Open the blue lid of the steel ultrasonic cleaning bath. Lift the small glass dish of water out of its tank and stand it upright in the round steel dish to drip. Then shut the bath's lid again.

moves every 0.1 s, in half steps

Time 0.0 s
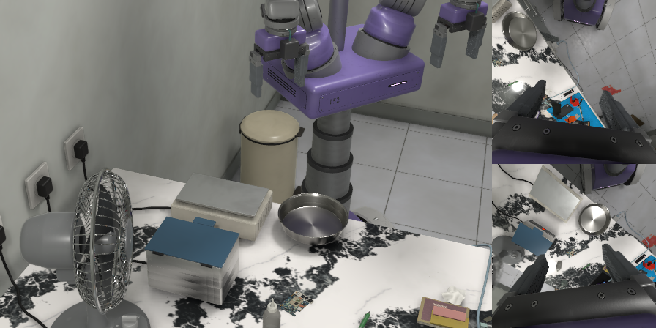C535 R520677574500600500588500548094e513601646 L619673603500600500588500548094e630604677

R500500500500500500474
R496508499498502500500
R489520496494506501500
R478540493486514503500
R466560487479522505500
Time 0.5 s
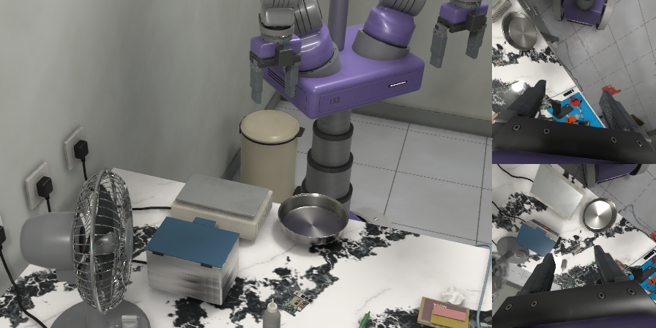C535 R517683572498600493591505541068e512601647 L619673603500600500588500548094e630604677

R458578485473528506500
R451592482466532506500
R446596479464534504500
R446594479464534502500
R456578485469526501500
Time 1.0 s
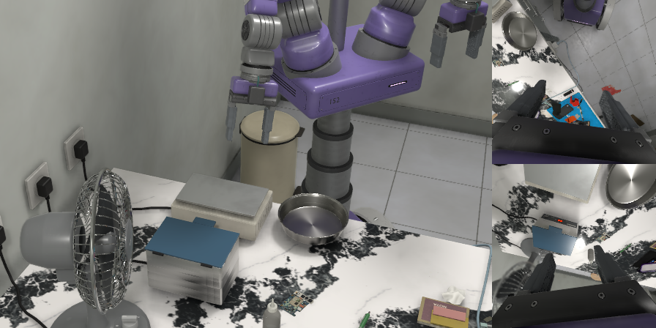C535 R503708567488593465598516509068e510602644 L619673603500600500588500548094e630604677

R476546493479516499500
R489522496487508499500
R491516496492506500500
R491516496494506499500
R491516496494506499500
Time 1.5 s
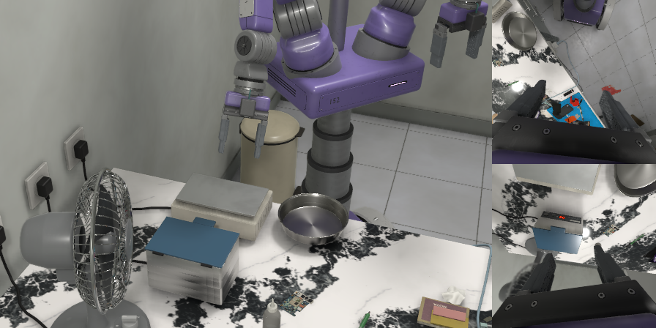C535 R500714566486589457599515500068e511604640 L619673603500600500588500548094e630604677

R489516496494506501500
R491516498494504499500
R489516498494504499500
R489516498494506499500e499508486
R491518498494506499500e493510487
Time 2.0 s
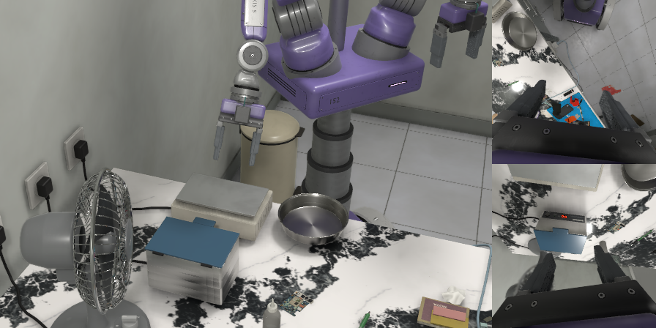C535 R497719566484587453599515494068e512606636 L619673603500600500588500548094e630604677

R493516495494506499500
R487522495489508498500
R480532492485510497500
R477538491483512496500
R479540490483512496500
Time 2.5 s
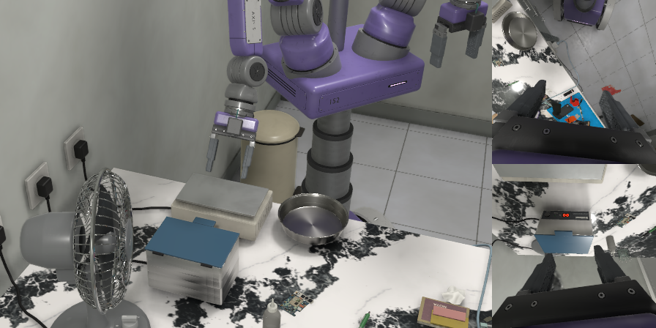C535 R493727564481581445598512484068e503612632 L619673603500600500588500548094e630604677

R480542492481512496500e441546483
R480542492481510496500e417560496
R476542493483510496500e398574513
R476542493483512496500e386592530
R478538493482512494500e385608546
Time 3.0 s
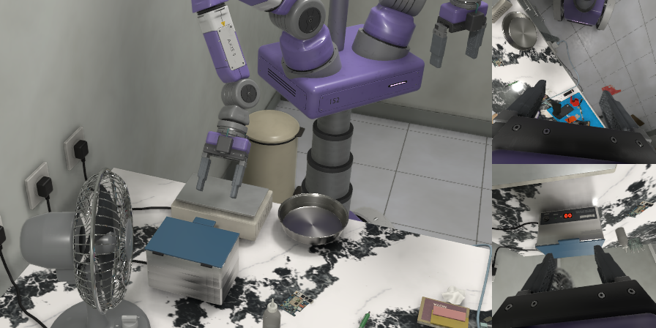C535 R487739562478572434596504472068e481630632 L619673603500600500588500548094e630604677

R480530494485510495500e396614558
R483520496487506497500e423600557
R489508496e459556536
hold
hold
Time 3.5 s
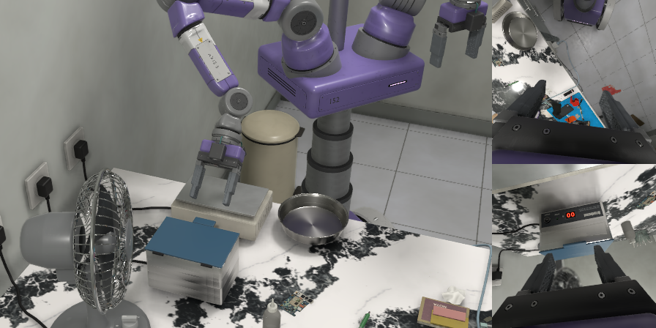C535 R484742561477567430595500468068e464649643 L619673603500600500588500548094e630604677

R502502502500500500500
hold
R500500500
R501502496
R497510488
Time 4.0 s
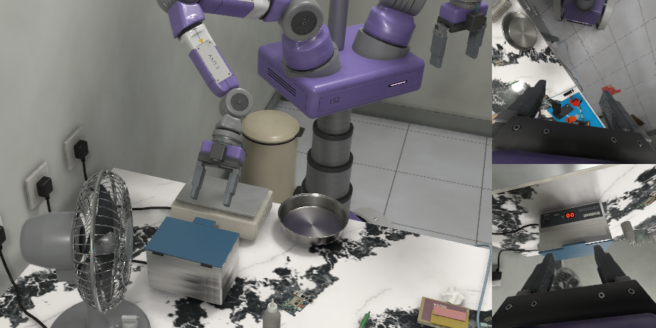C535 R484743560477567430595500468068e464649642 L619673603500600500588500548094e630604677

R494520481
R489530472502500500500
R489534468
R490528474
R494518483500498500500
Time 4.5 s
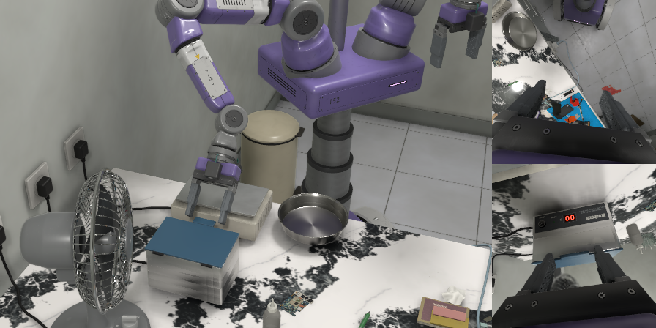C535 R482750553477568431595500469068e464657638 L619673603500600500588500548094e630604677

R496508493
hold
hold
R502500500500500500478
hold
R500500500
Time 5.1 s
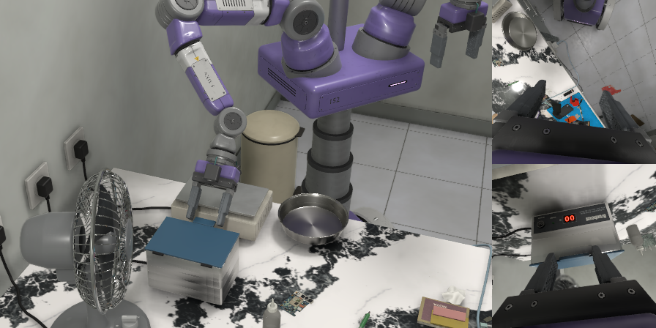C535 R482751553477568430595500469061e464658637 L619673603500600500588500548094e630604677

hold
hold
hold
hold
hold
R498488498498500500500
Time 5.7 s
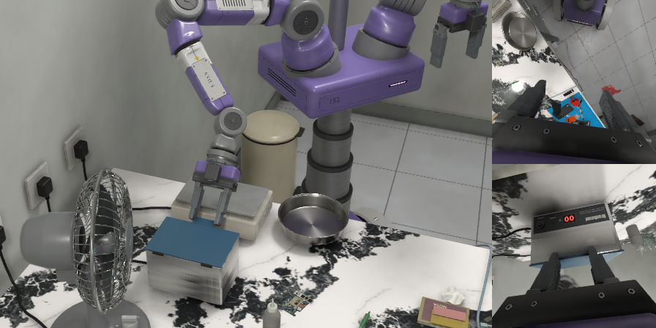C535 R482751553478568430595500469050e464658637 L619673603500600500588500548094e630604677

R497472497496500501500
R496452493491500504500
R493436485487500505500
R490424474485500505500
R487418460483500506500
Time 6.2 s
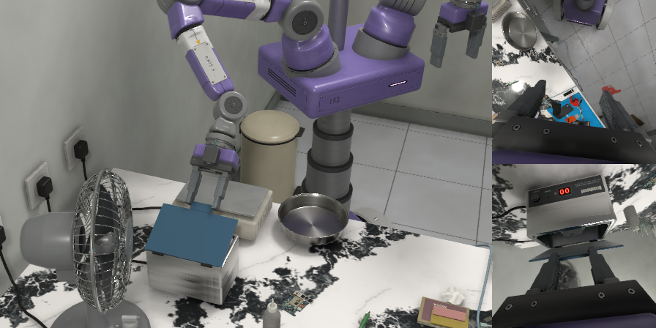C535 R480735549476561425595500469050e465650640 L619673603500600500588500548094e630604677

R482424449483500506500
R480434441485500505492
R481450443494502501500
R483466451508500498500
R485478460520500496500
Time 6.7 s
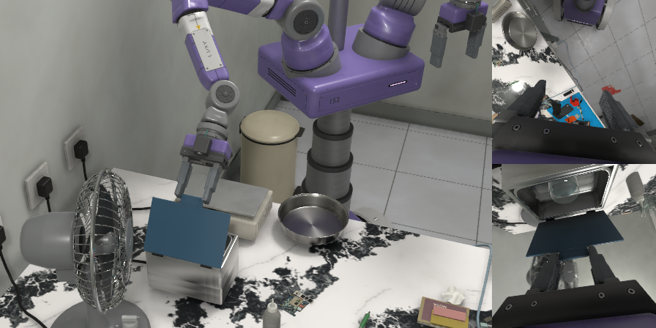C535 R476722536476560424595500469050e470642637 L619673603500600500588500548094e630604677

R487486468525500492500
R490490476523502493500
R491494479521502495500
R489494478518502496500
R489496478516502496500
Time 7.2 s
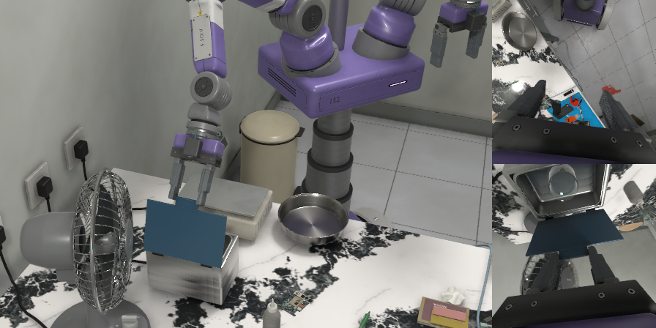C535 R474719529480576438595500469050e484630627 L619673604500600500588500548094e630604677

R488496476518502496500
R488496476520502496500
R488498474521502495500
R488500472525502494500
R487500470527500492500
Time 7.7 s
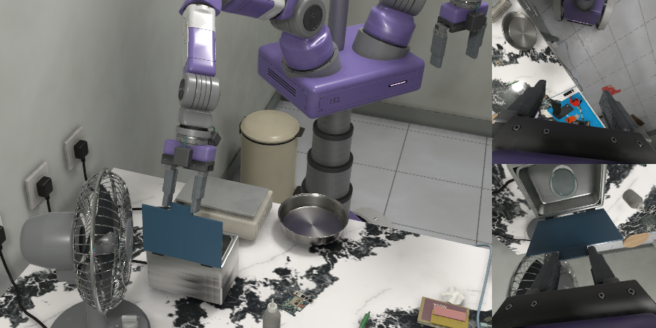C535 R472718523485587454595500469050e483640620 L619673603500600500588500548094e630604677

R487502470527500492500
R488504472523500493500
R490504476519500494500
R492504481514500497500
R493504489508500498500
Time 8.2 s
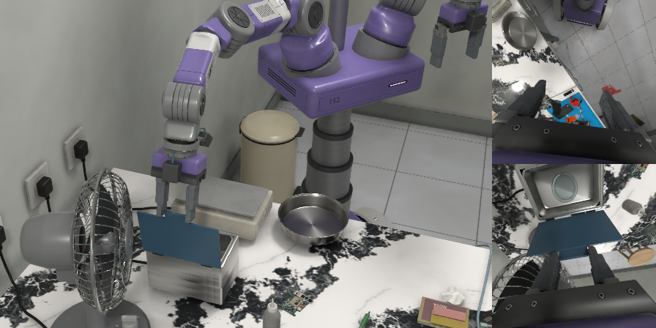C535 R470718517492596474595500469050e492658605 L619673603500600500588500548094e630604677

hold
R497502497
hold
hold
R497502497498500500529
hold
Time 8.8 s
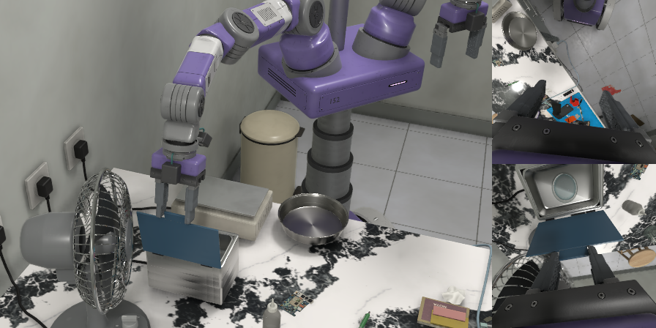C535 R470718517492597476595500469050e495660603 L619673603500600500588500548094e630604677

hold
R498502498
hold
hold
R502498502
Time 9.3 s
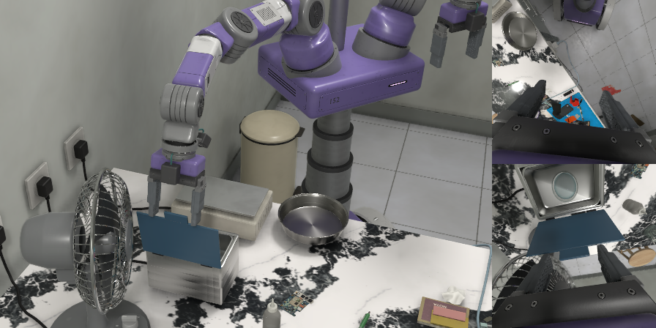C535 R469719516492597475595500469079e494660603 L619673603500600500588500548094e630604677

R504496509
R507494523
R512494544502500500500
R520504559508500498500
R520534563515500495500
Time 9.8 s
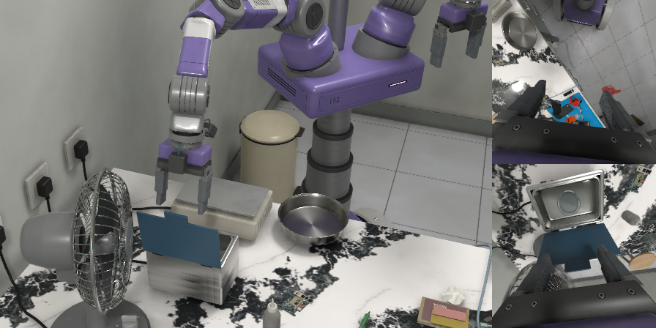C535 R473719527493597478595500469079e487649612 L619673604500600500588500548094e630604677

R519566557521500493500
R514586544523500493500
R511588530521500493500
R508582519515500495500
R505568511511500495500e502558483
